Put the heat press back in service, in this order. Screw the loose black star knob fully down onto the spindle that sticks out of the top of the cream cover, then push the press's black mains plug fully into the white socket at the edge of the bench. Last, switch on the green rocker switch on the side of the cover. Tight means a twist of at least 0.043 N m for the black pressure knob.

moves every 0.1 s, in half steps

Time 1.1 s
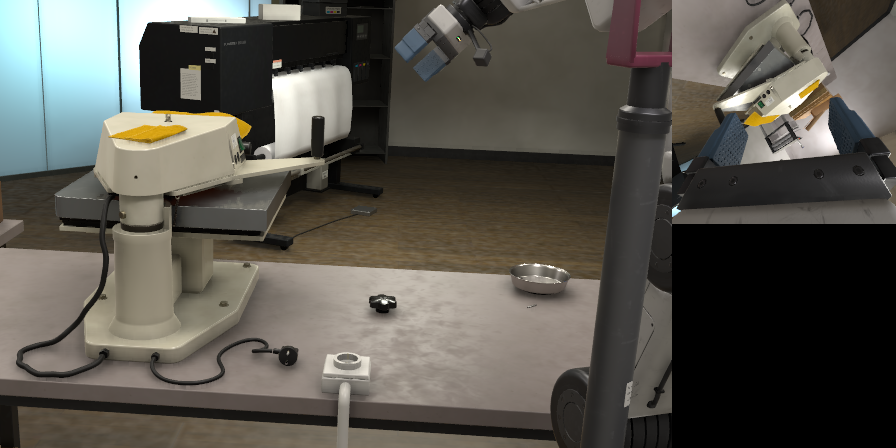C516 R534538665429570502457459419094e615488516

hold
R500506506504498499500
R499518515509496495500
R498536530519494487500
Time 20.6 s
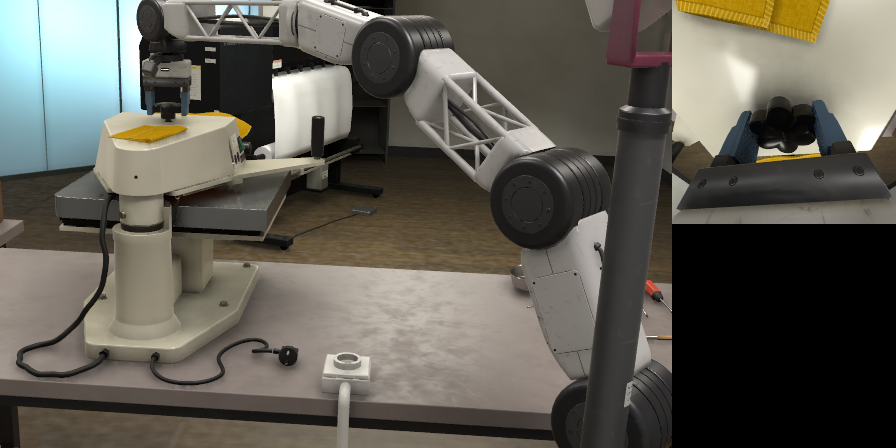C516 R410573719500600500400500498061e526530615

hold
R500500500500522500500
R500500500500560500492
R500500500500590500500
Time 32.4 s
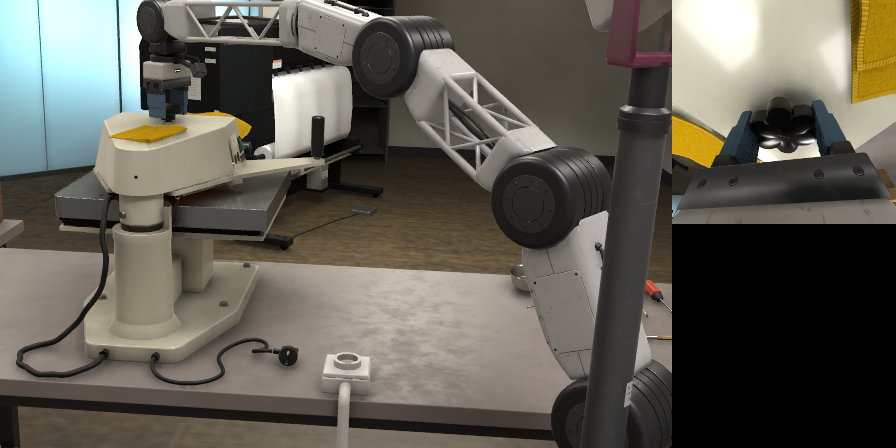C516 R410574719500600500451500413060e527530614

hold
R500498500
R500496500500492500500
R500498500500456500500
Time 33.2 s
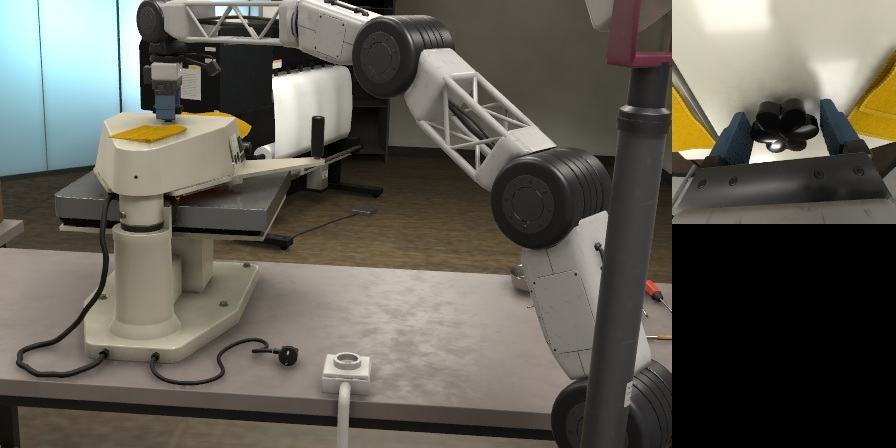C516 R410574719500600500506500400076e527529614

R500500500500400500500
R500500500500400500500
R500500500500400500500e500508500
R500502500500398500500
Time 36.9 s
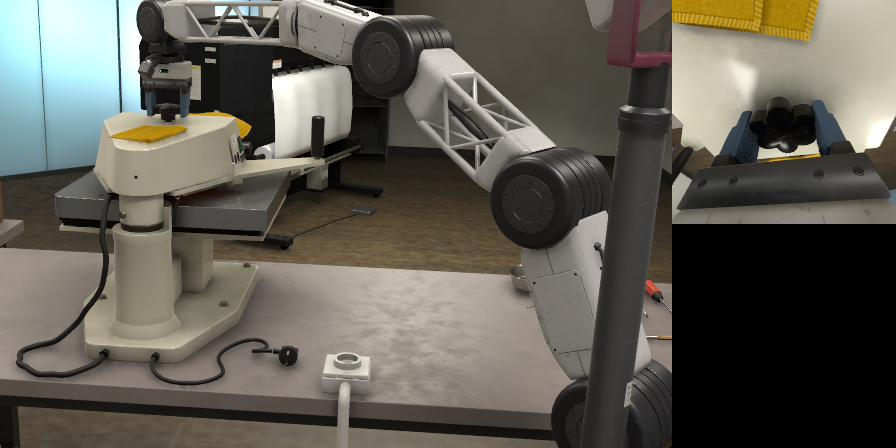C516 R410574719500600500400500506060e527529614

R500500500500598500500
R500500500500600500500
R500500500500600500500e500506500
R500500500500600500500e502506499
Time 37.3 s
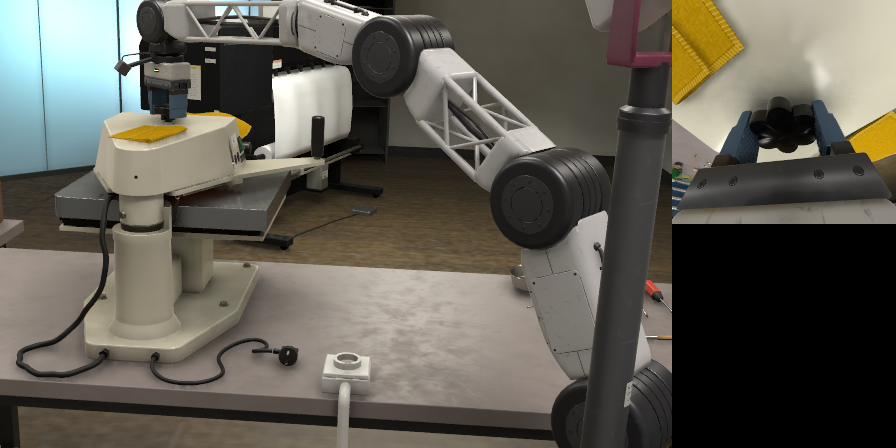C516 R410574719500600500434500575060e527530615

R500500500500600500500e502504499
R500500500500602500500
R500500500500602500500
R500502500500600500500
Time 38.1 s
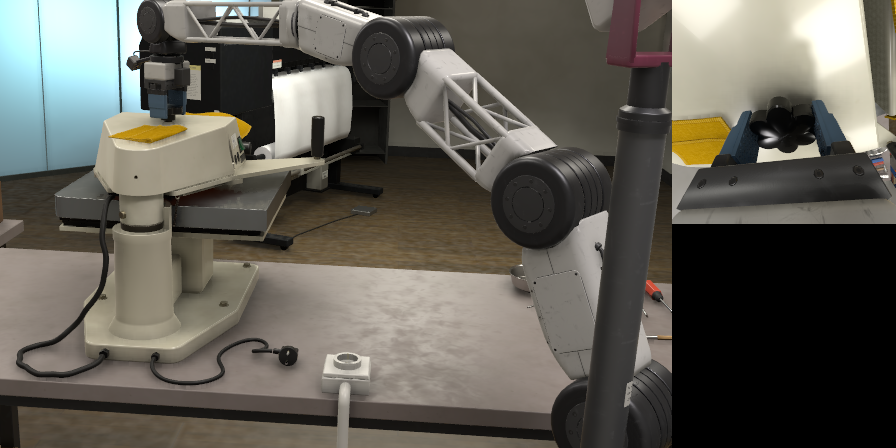C516 R410574719500600500539500592060e527530614

hold
R500500500500514500500
R500500500500530500500
R500500500500538500500
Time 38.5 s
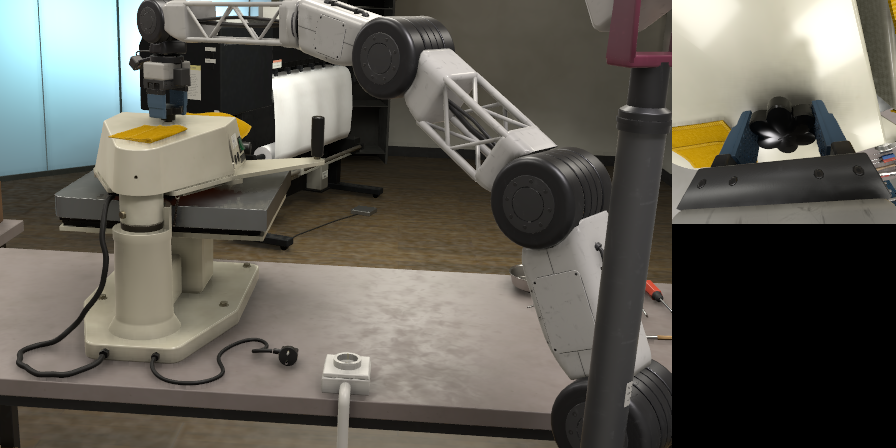C516 R410574719500600500546500589060e527530614

R500500500502540499500
R500500500502540499500
R500500500500538500500
R500500500500538500500
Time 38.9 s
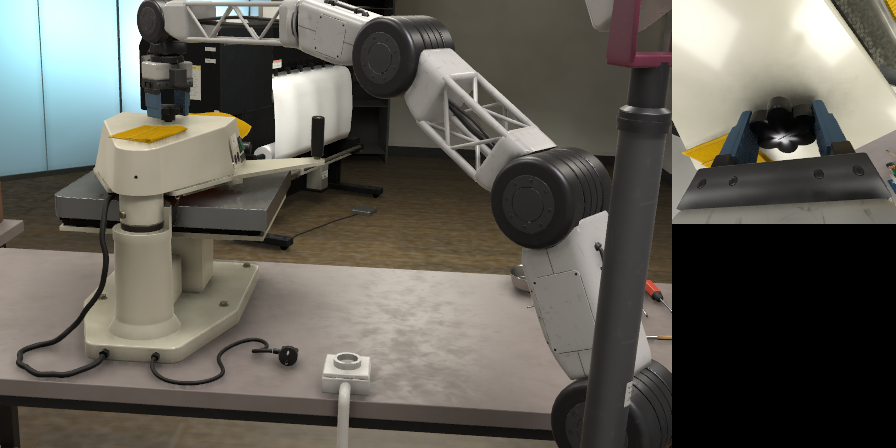C516 R410574719500600500569500572060e527530614

R500500500502538499500
R500500500500538500500
R500500500500538500500
R500500500502538499500
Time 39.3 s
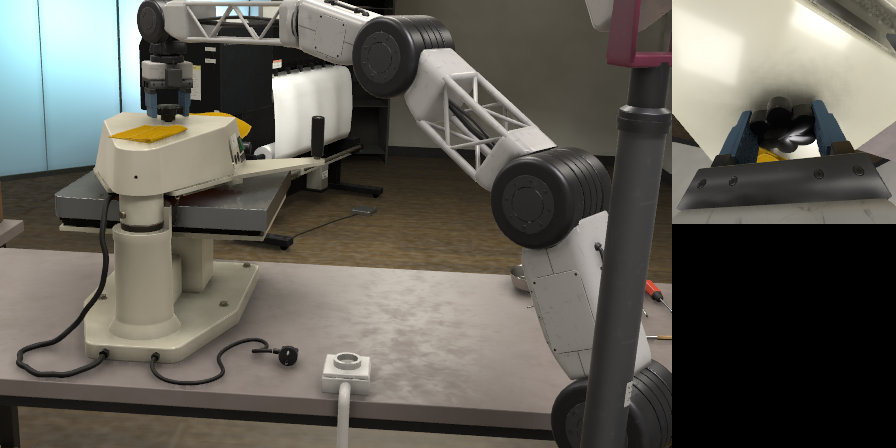C516 R410574719500600500588500548060e527529614

R500500500500538500500
R500500500500538500500
R500500500502536499500
R500500500500528500500
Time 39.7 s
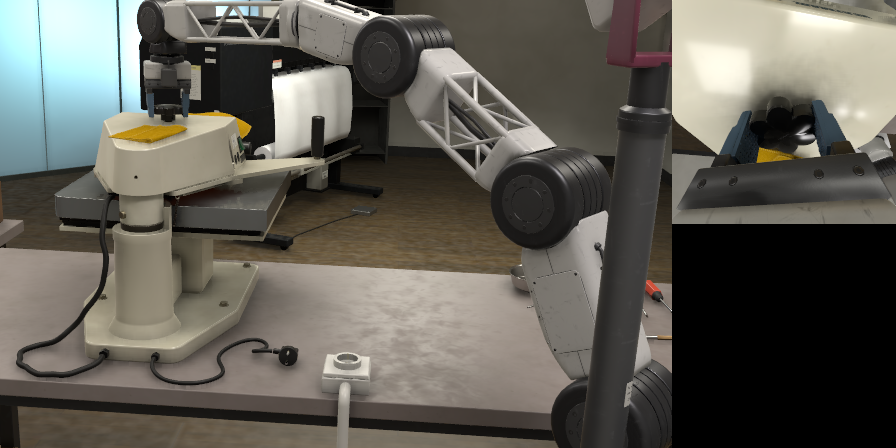C516 R410574719500600500597500526060e527529614

R500500500500520500500
R500500500500514500500
R500500500500498500500
hold
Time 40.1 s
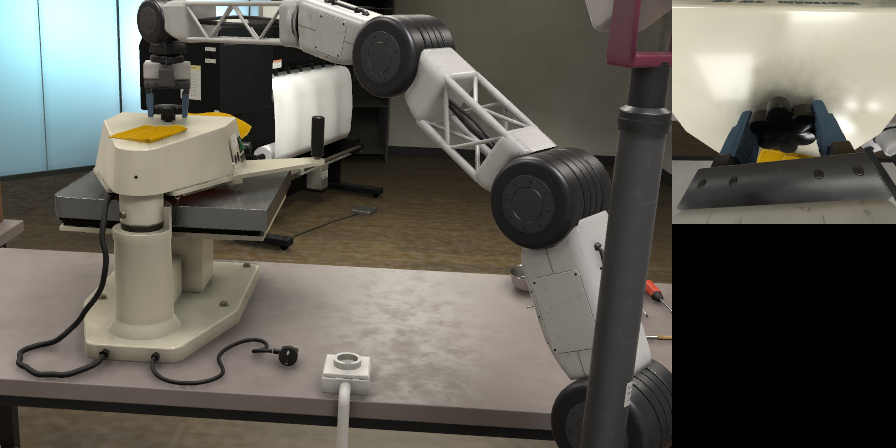C516 R410574719500600500599500514060e527529614

hold
hold
hold
R500500500500528500500
R500500500500552500500
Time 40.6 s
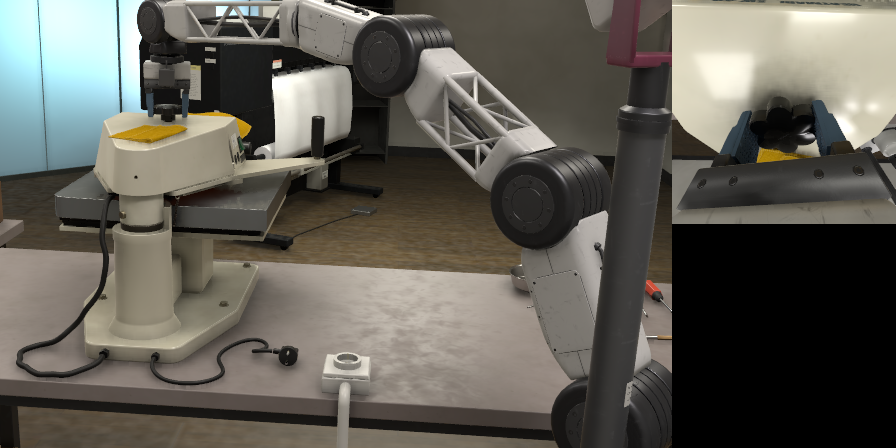C516 R410574719500600500599500514060e527529614

R500500500500542500500
R500500500500518500500
hold
hold
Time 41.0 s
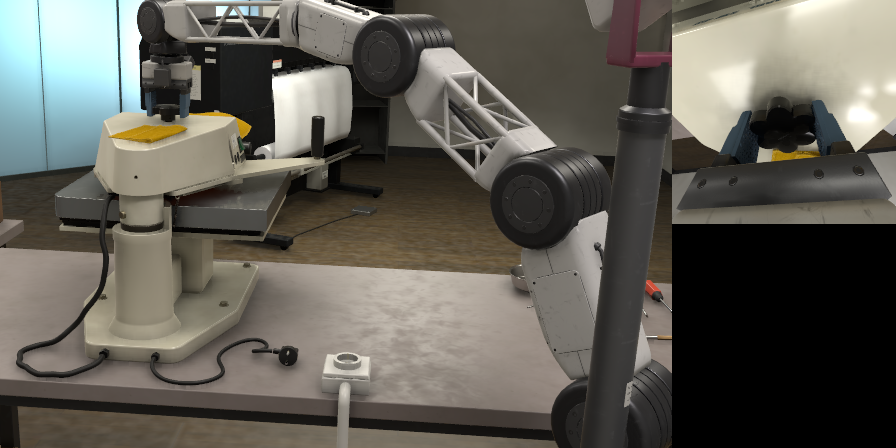C516 R410574719500600500600500491060e527529614

R500500500500502500520
hold
hold
hold
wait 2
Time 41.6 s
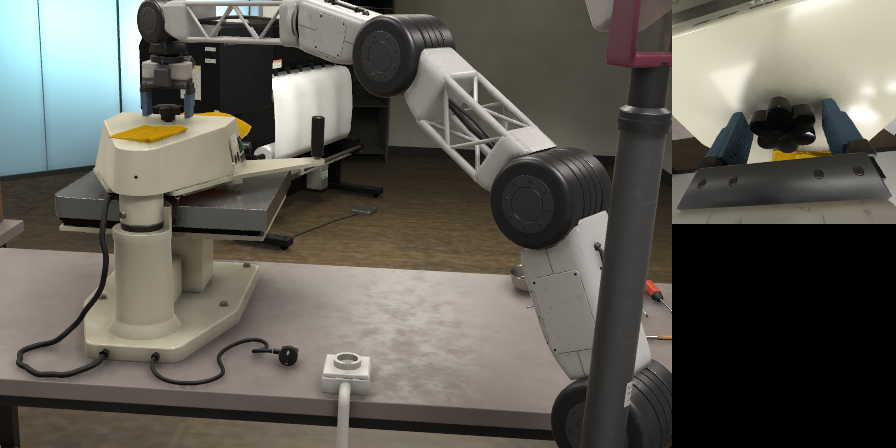C516 R410574719500600500599500490080e527529614

R500498500
R500492500
R504482499
R514462497503500503500
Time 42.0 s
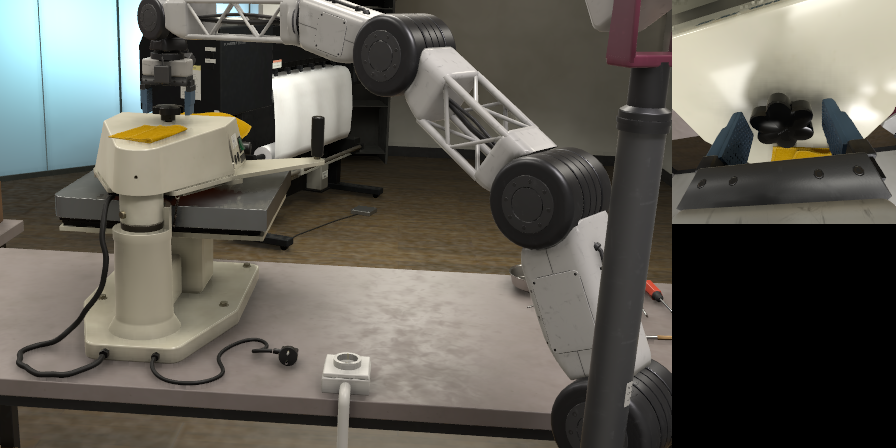C516 R411572719499600500599501490080e527529614

R525444493506500506500
R543434489514500516500e561430455
R556440484521498524500e589400433
R569452480531498534500e613384411
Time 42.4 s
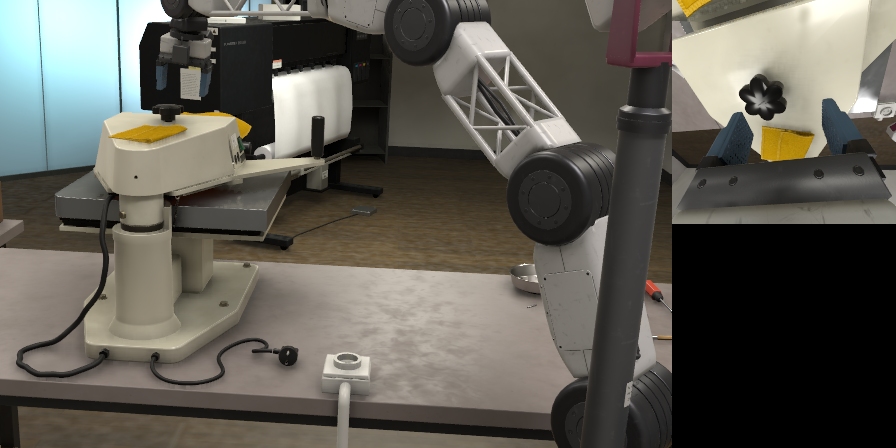C516 R420559716486598512599515492080e539516606

R575472478537500538500e622390402
R582488475539500537500e623402399
R587502469537500533500e616418402
R595520462530500525500e606436409
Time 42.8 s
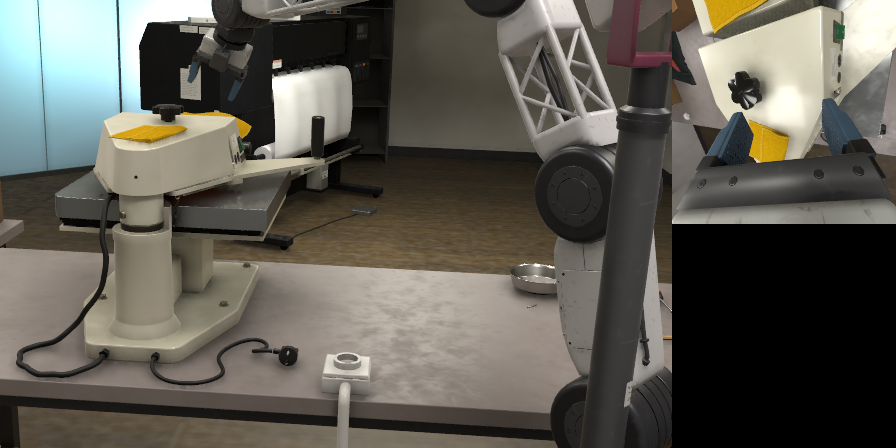C516 R435557711465587534592538498080e563495585

R601530456521500518500
R604544452512500509500
R603554449504500501500
R600566446500500494500
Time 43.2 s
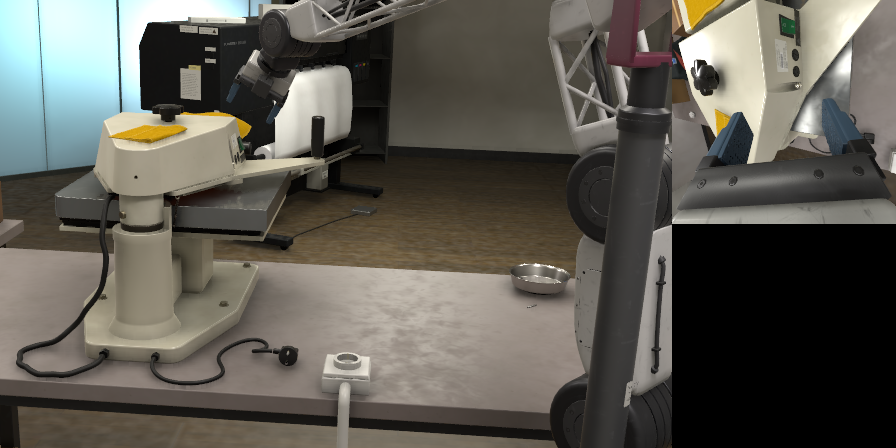C516 R459567700458580543589545503080e581488569

R595572445497500492500
R587582446488498491500
R580588444478496491500
R573594442466494489500
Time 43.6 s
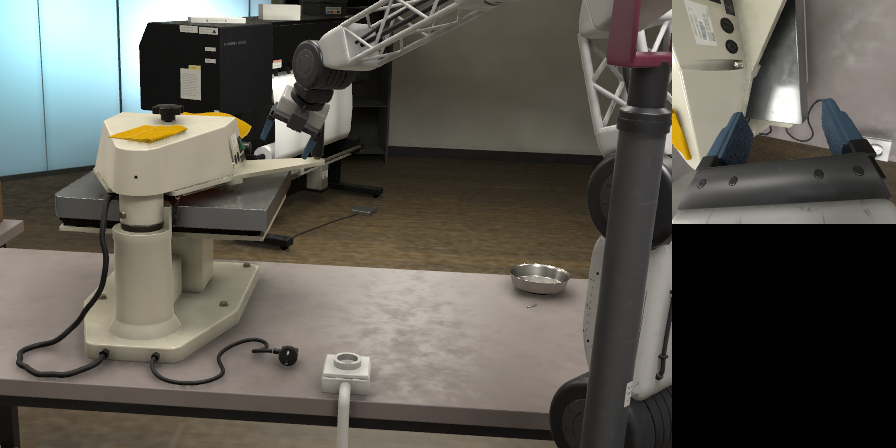C516 R477585688462586534592540500080e591486561

R564598441455492488500
R554598443447490487500
R545598446438488488500
R535594449434488487500
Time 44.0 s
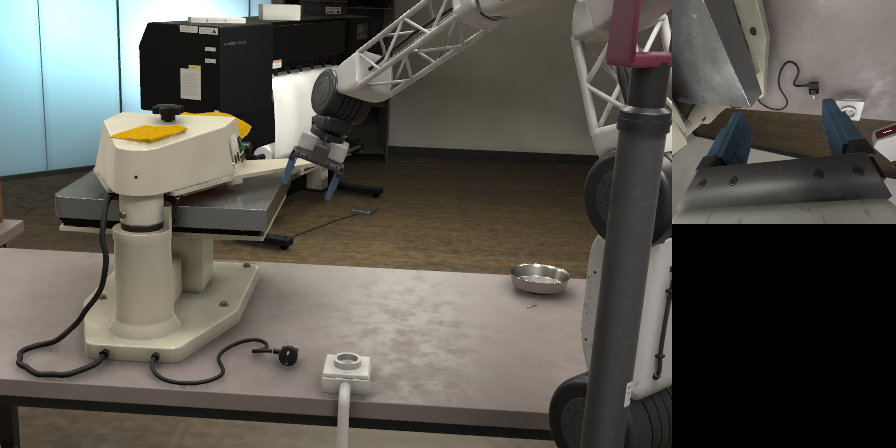C516 R488605676469595496595531493080e589487565

R528592452434488487500
R520590455435488489500
R513592459433488490500
R506596462433488490500
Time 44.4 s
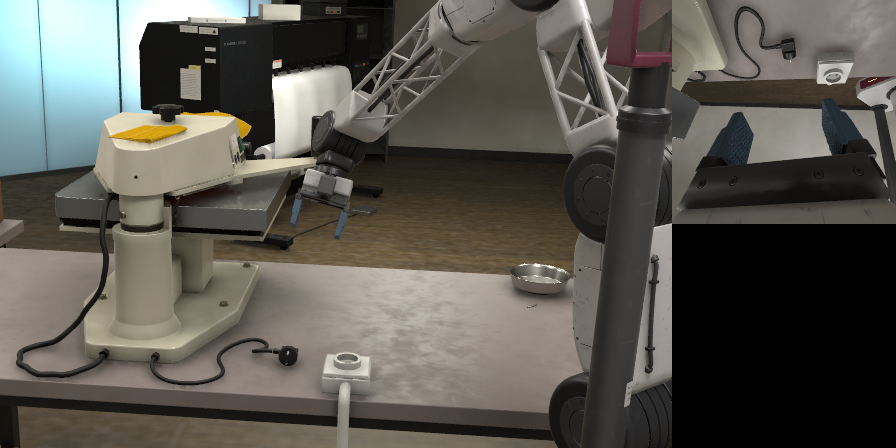C516 R492624667478585452597520489080e579493582

R499602462435488491500
R492608467442490493500
R486612471449490493500
R477610476458492496500
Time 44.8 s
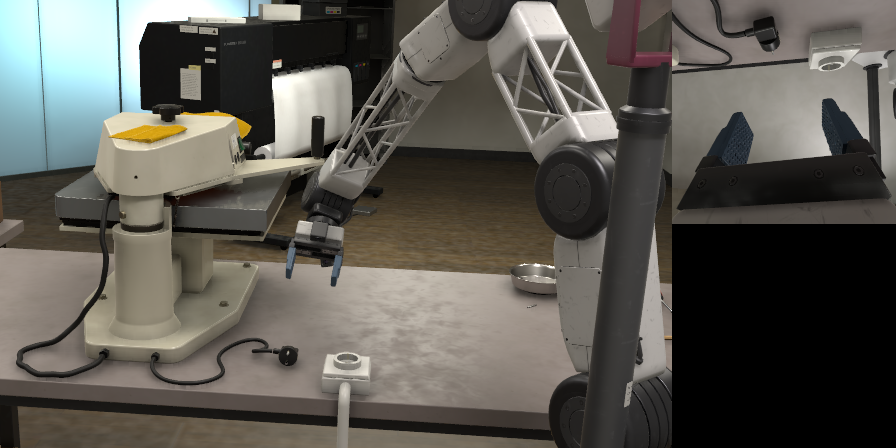C516 R490646660486560421599511491080e563505605

R472608482471496497500
R471592489484498497500
R473574495493500498500
R480552498
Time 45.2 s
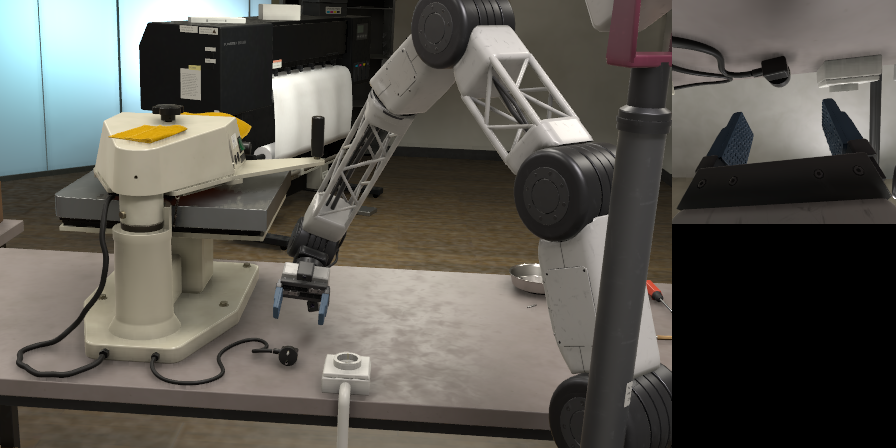C516 R484664658488551415599508491080e551518619

R487530500
R494512500
hold
hold
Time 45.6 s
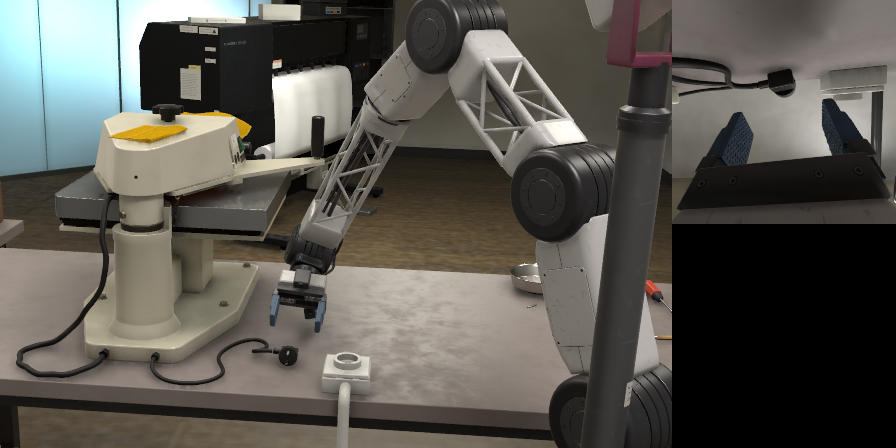C516 R483667658488552415599508491080e548520621

R499506496501498502474
R499512490
R497520480503498503500
R495526474506498504500
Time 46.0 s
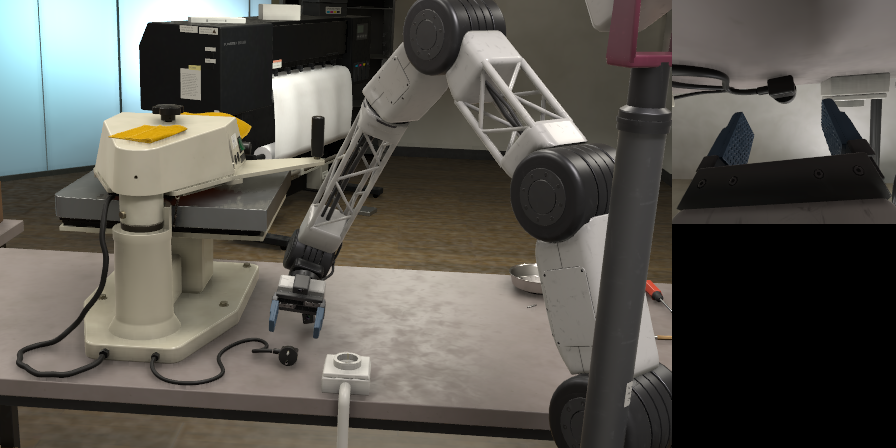C516 R482670655488553416599510492071e548520621

R494528470
R496526470503498503500
R498520475503498501500
R498514482
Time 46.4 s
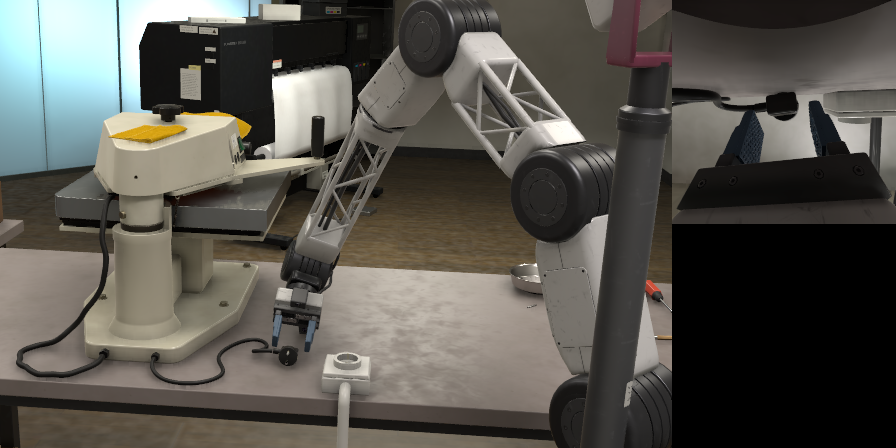C516 R481675650488554417599512494054e545521619

R498508488
R497504492
hold
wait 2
R502500499500500500466
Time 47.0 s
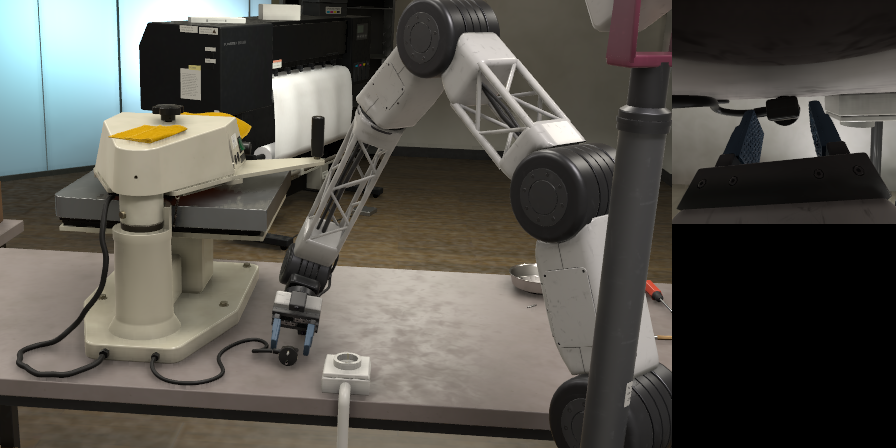C516 R481675649488554417599512494054e545521619

hold
R500500500
hold
hold
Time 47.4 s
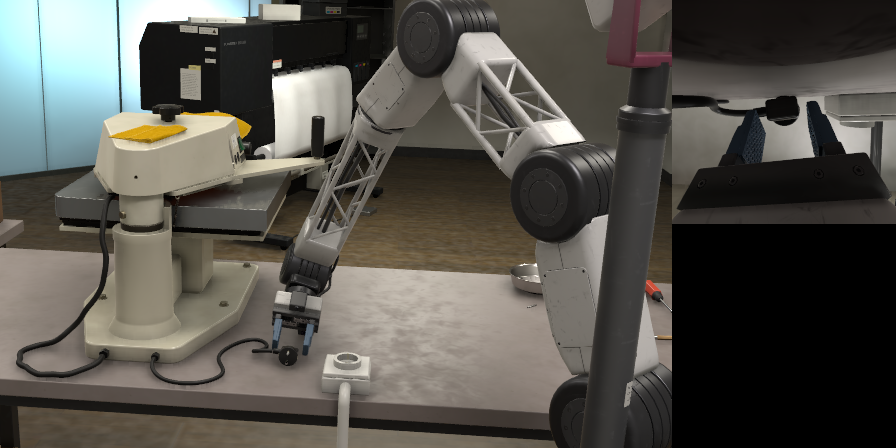C516 R481675648488554417599512494050e545521619

hold
hold
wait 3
R500494500
R502486499501500502500
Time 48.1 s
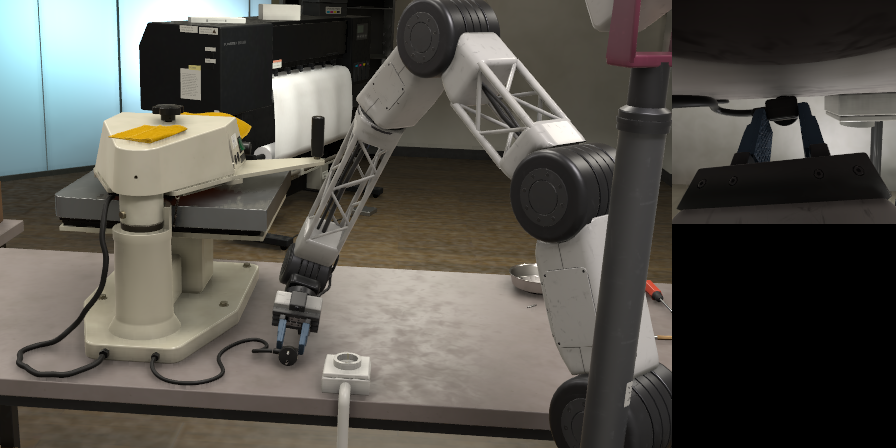C516 R481675648488554417599512494032e545521619

R507474495505498507500
R511462490509496514500
R518450485520492527500
R525446481530486538500
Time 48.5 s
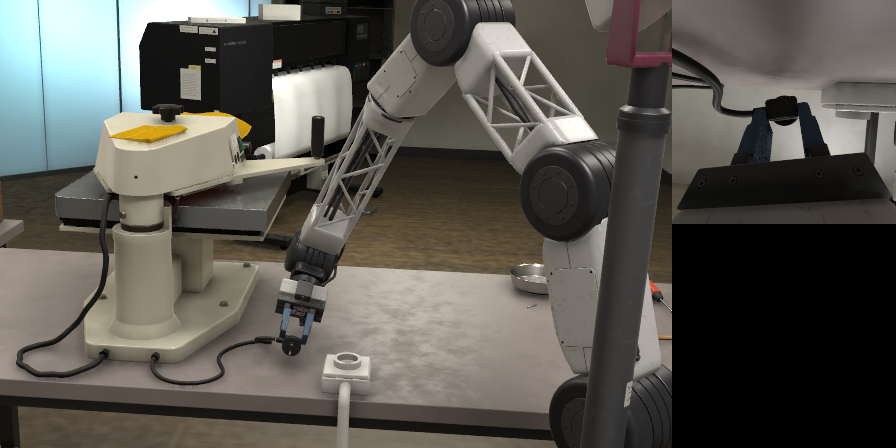C516 R483668647485559421597523498032e551515612

R528448477538482548500
R531456474545478554500
R531464474549476555500
R532468476553474553500
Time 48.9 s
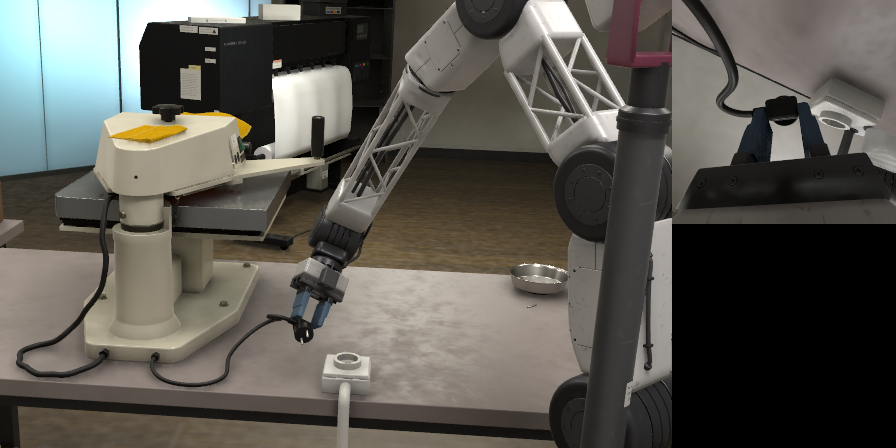C516 R489659642473572436584550520032e567503593

R532474476554472551500e573458413
R532478476555472546500
R532482476555472542500e565468420
R532484476556472539500e562472423
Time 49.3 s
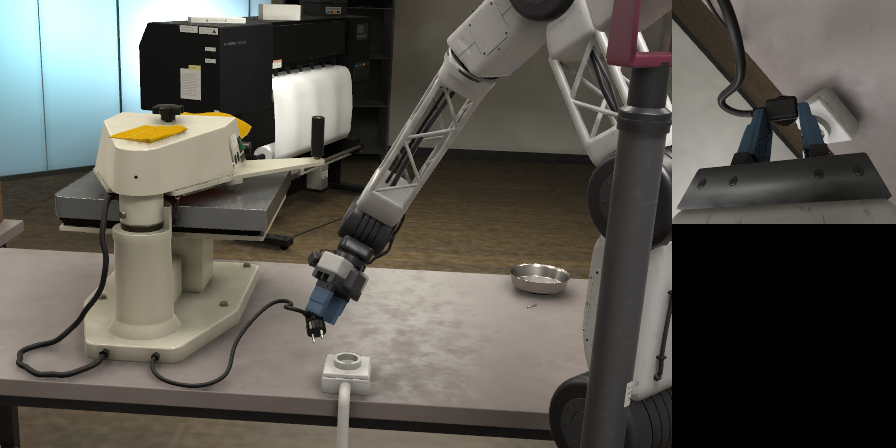C516 R495654637456580459557560556032e582495575

R532488476556472533500e554474432
R532490476553474530500e551480435
R532492476550478527500e550490438
R530498477546480522500e544494444
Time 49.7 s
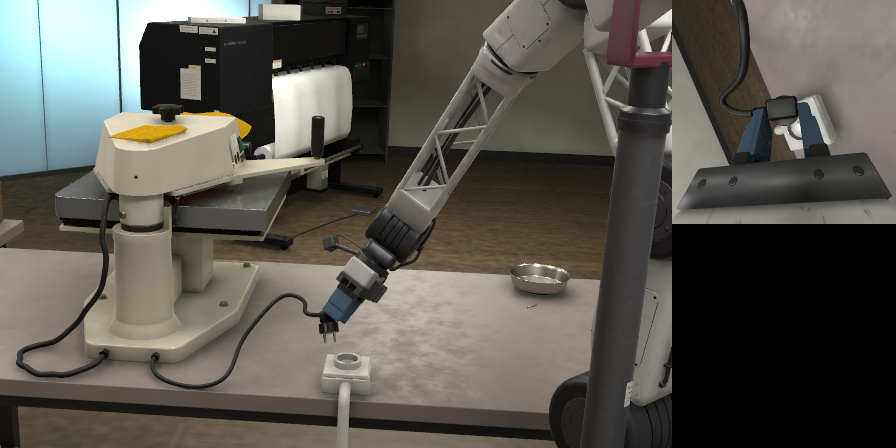C516 R503652631441579483528539587032e592491561

R530502477545482518500e536494453
R530506477542482517500e535502456
R530508477540484516500
R526512478536486513500
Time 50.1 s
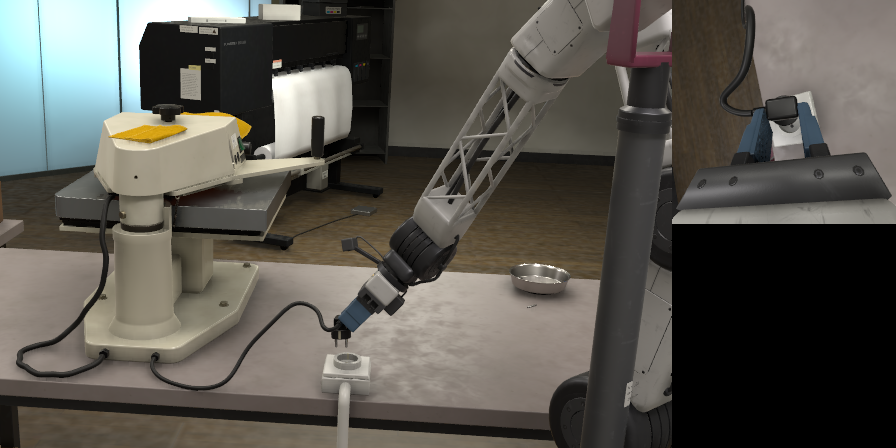C516 R509653627433574499513513598032e600492551

R519510483527490510500
R513508489517494505500
R507504495507496502500
hold
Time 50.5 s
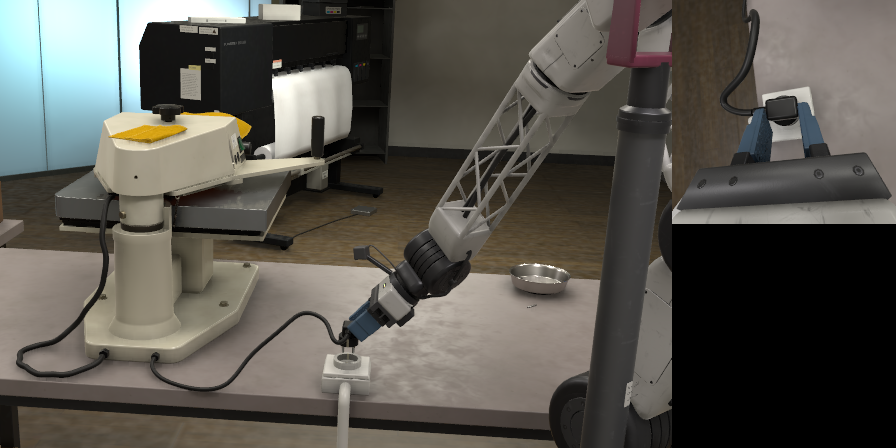C516 R512655624430571505508500600032e605495545

hold
hold
R500506500
R499514498502498499500
R499518498
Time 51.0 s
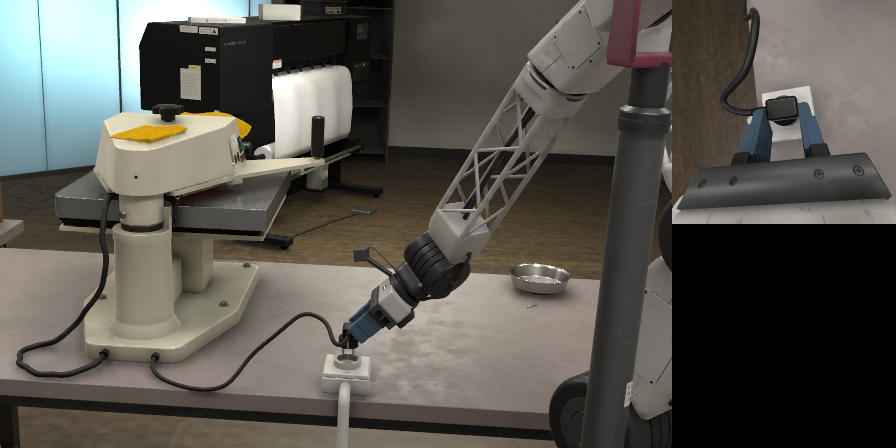C516 R512656624430571505507500600032e604496546

R500518500
R500516500
R500514500
R500512500
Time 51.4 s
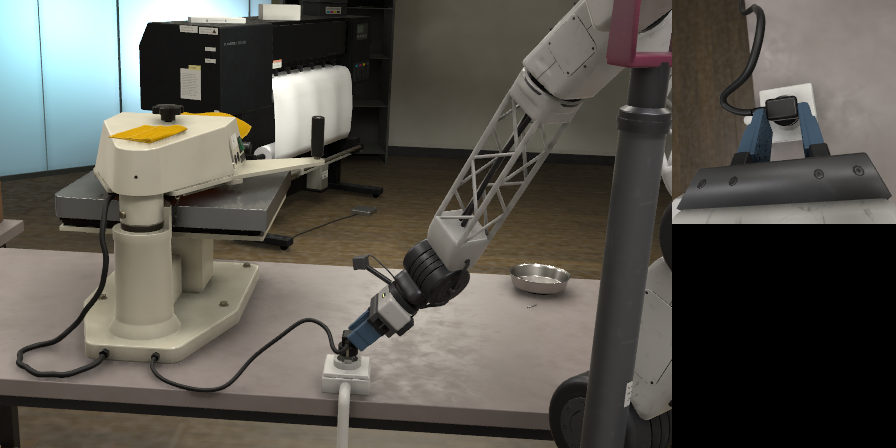C516 R512659624430571505506499600032e603497548

R500512500
R500514500
R500516500
R500518500499500498500e487502517
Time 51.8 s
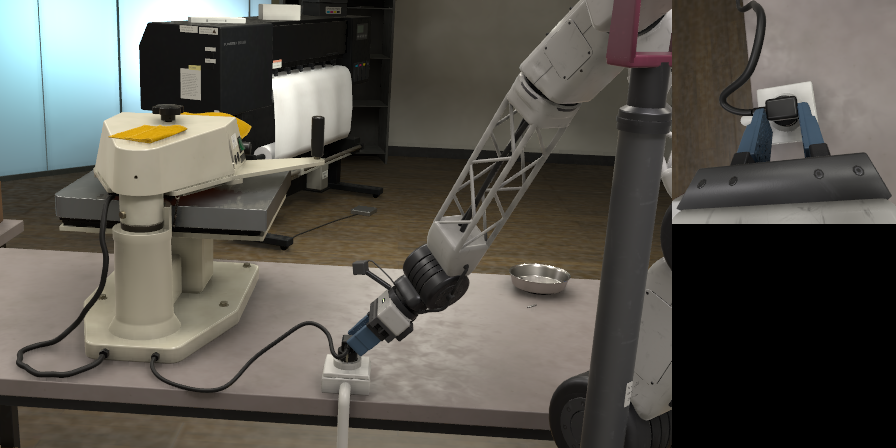C516 R512662624429571505506499600032e602499550

R500520500
R497524499501500496500
R497520499501500496500
R497524499
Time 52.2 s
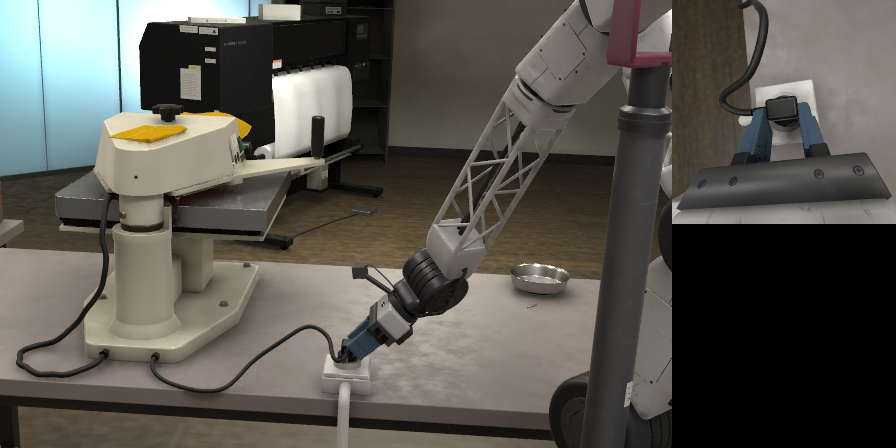C516 R512664624430571505506499600032e600499551

R497528499500502494500
R497530499
R497534499499500492500
hold
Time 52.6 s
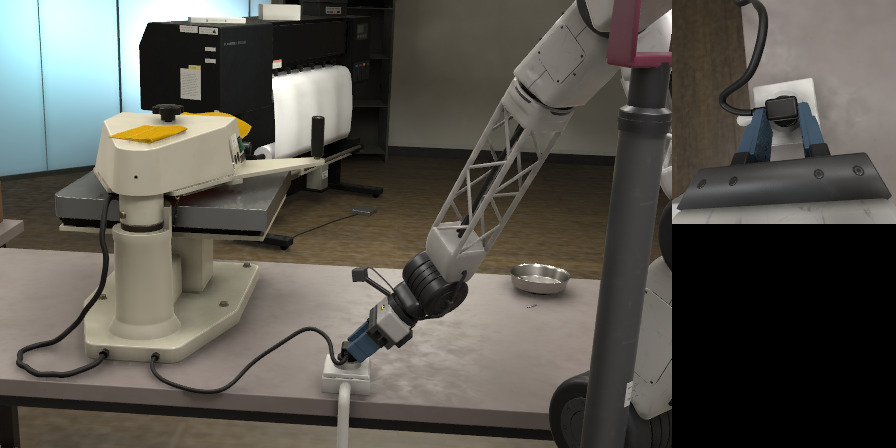C516 R512665624430571505506499600032e599500552

hold
R497518499500502494500
R499512498501502497500
R500504500502500499500
R502498499501500502500
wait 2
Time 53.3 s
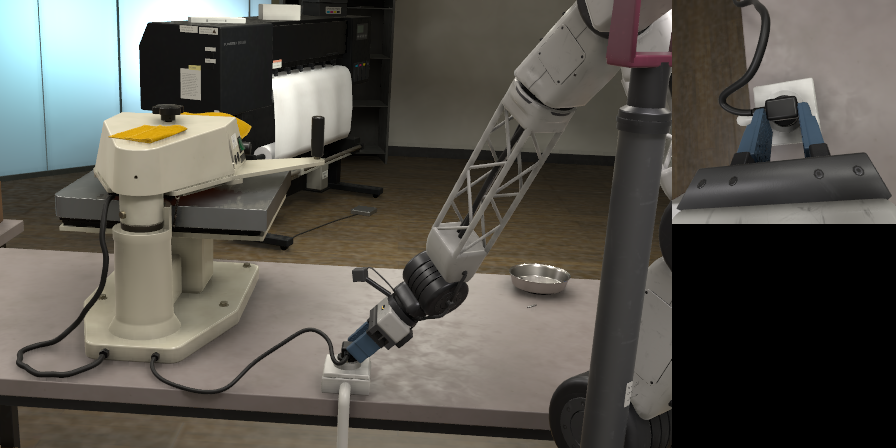C516 R512665624430571505506499600032e600500552

hold
hold
R502498499500500500517
hold
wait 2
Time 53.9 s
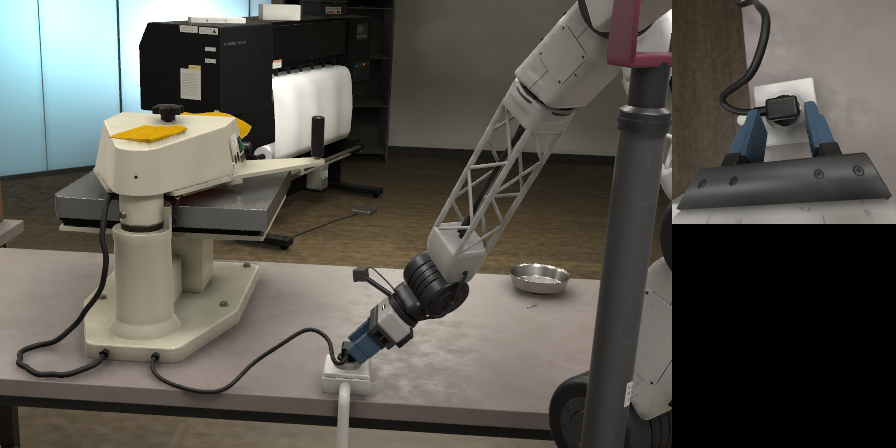C516 R512665624429571505506499600045e600500552

R500498500
hold
R502496499
R506490500
R515474505
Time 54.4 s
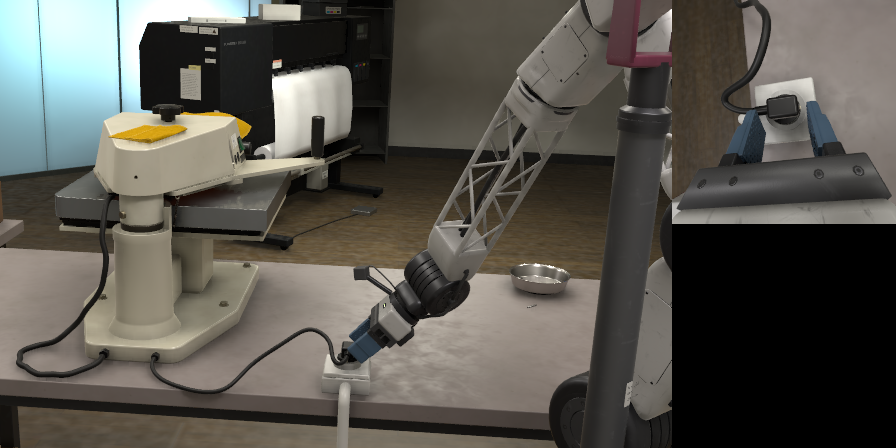C516 R512664624429571505506499600049e601499551

R522454514
R523430528e525466468
R517410543e524462466
R506400559499500498500
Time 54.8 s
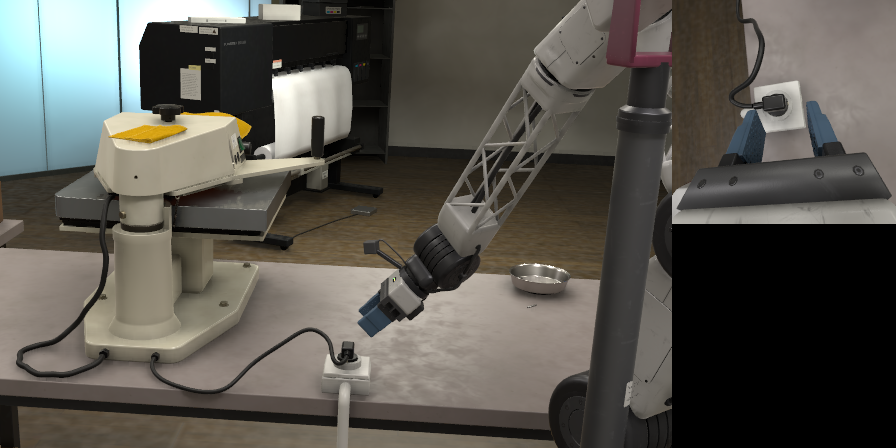C516 R517650629429571505506499600049e606493544

R494398572
R481402585501500496500
R473406590501500496500
R466414595499500496500
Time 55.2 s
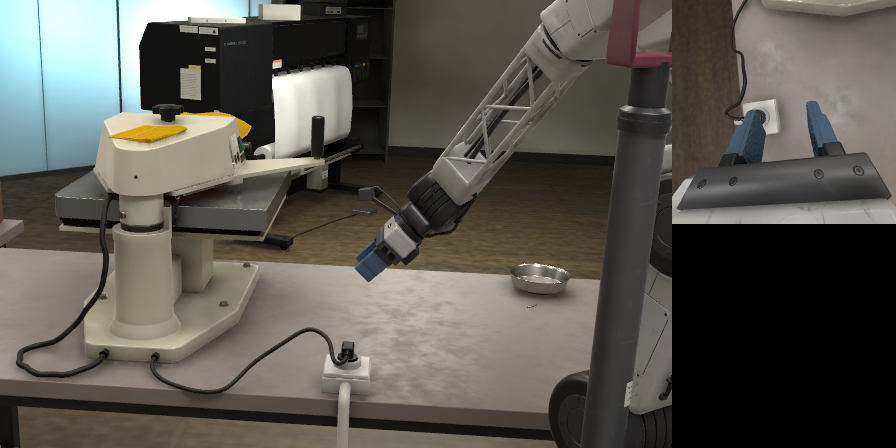C516 R514630646431573505506499600049e607488543

R461418599499500496500
R458424602
R453428601501502496500
R451432602
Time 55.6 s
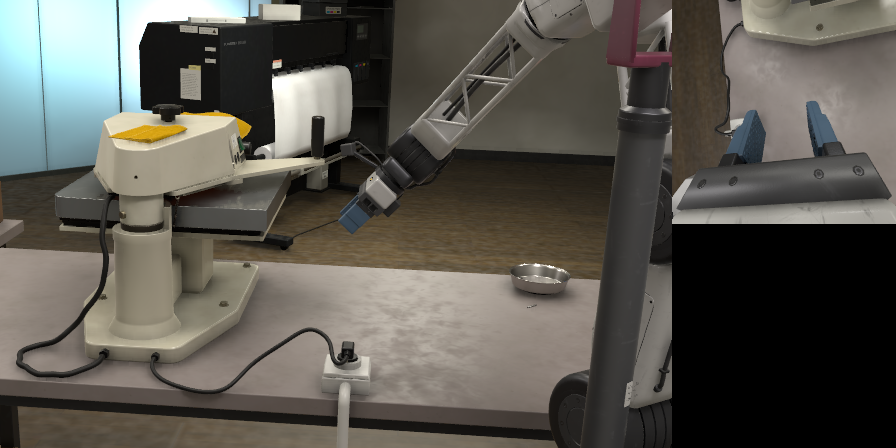C516 R507615664433574505506500600049e601487552

R448434605499500496500
R446440606499500496500
R444442607
R441448608501502497500
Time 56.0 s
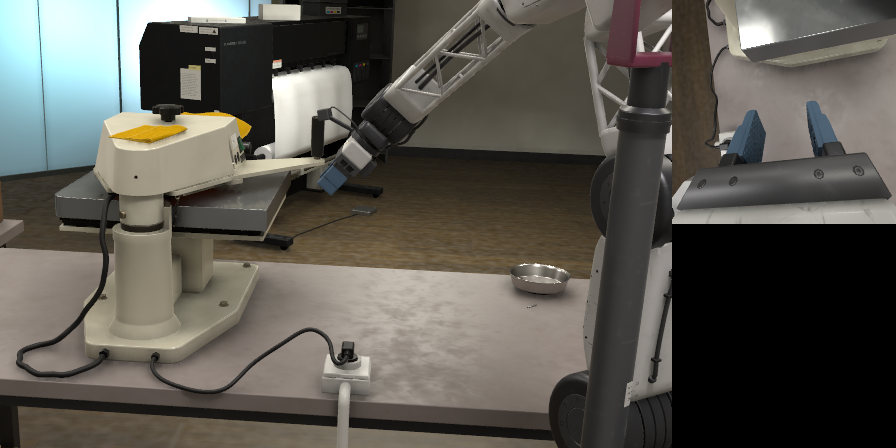C516 R494600689436576504507500600049e594488567

R439452609501500496500
R434458608
R432464607499500498500
R430474603499502498500
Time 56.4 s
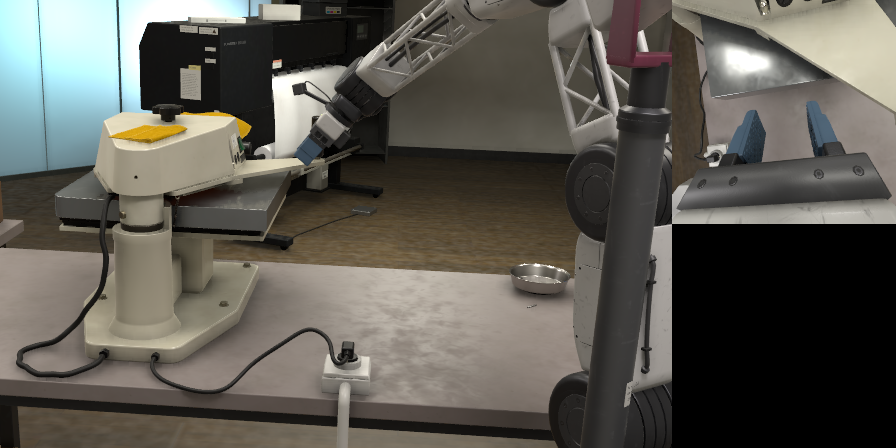C516 R481591711438578504507500600049e583492584

R430486597
R434494583
R442502565502500499500
R458506544
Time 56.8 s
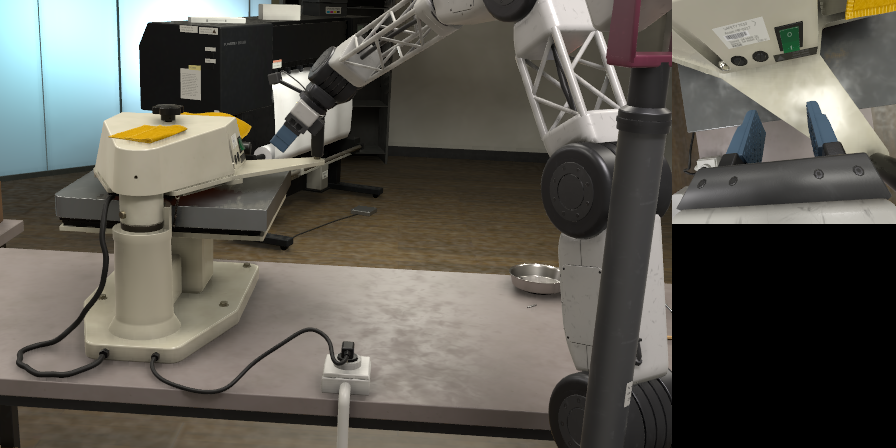C516 R468589729439579504507500600049e573498600

R473506526
R488502513
R495502504
hold
